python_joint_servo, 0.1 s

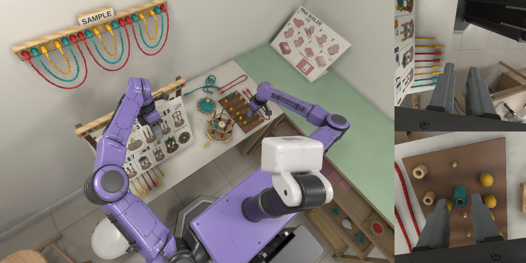R joints 127 96 37 106 -71 -91 41, 395 -496 76, 0 0 -100, 2 100 0, 30. L joints 119 14 62 71 98 129 -90, 470 68 312, -50 1 -87, -87 2 50, 19. Torso joints 781. Base. Camera 122 215 1096, 31 -33 -89, -59 -80 9
right.servo_j([2.215, 1.678, 0.654, 1.845, -1.240, -1.584, 0.707])
right.gripper.move(0.030)
left.servo_j([2.077, 0.246, 1.074, 1.232, 1.714, 2.260, -1.572])
left.gripper.move(0.019)
torso.move(0.781)
base.move(0.000, 0.000, 0.000)

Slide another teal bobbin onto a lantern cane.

right.servo_j([2.185, 1.634, 0.593, 1.816, -1.279, -1.459, 0.667])
base.move(0.000, 0.000, 0.001)
